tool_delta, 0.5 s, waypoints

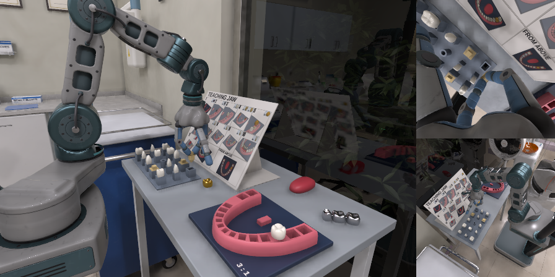R -56 282 781, -5 99 10, 47 11 -88, 160, tips 0 -126 136, 13 0 158, 0 126 136, -11 0 157. Base. Camera 383, 0 30 96, 100 0 0

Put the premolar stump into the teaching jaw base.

R493619477500506557500t500500500i488500494m500500500r515500491 B500500500
